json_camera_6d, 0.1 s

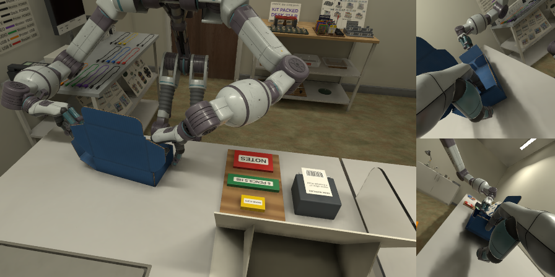R -489 -23 997, 50 78 39, 80 -24 -55, 35, tips 22 20 153, 21 96 154, 9 54 92. L -150 73 942, -13 78 61, 96 26 -14, 23, tips 21 -28 153, 22 -88 154, 8 -54 92. Base. Camera 681, 3 -79 -61
{"right": {"position": [-0.489, -0.023, 0.997], "rotation": [0.332, -0.581, 0.743, 0.803, -0.240, -0.546], "gripper": 0.035, "thumb": [0.022, 0.020, 0.153], "index": [0.021, 0.096, 0.154], "middle": [0.009, 0.054, 0.092]}, "left": {"position": [-0.150, 0.073, 0.942], "rotation": [0.266, -0.562, 0.783, 0.955, 0.263, -0.136], "gripper": 0.023, "thumb": [0.021, -0.028, 0.153], "index": [0.022, -0.088, 0.154], "middle": [0.008, -0.054, 0.092]}, "base": [0.000, 0.000, 0.000]}

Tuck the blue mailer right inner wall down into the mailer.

{"right": {"position": [-0.457, -0.033, 0.977], "rotation": [0.333, -0.579, 0.744, 0.832, -0.190, -0.521], "gripper": 0.035, "thumb": [0.022, 0.020, 0.153], "index": [0.021, 0.096, 0.154], "middle": [0.009, 0.054, 0.093]}, "left": {"position": [-0.149, 0.079, 0.946], "rotation": [0.266, -0.570, 0.778, 0.956, 0.262, -0.136], "gripper": 0.023, "thumb": [0.021, -0.027, 0.153], "index": [0.022, -0.088, 0.154], "middle": [0.008, -0.054, 0.096]}, "base": [0.000, 0.000, 0.000]}
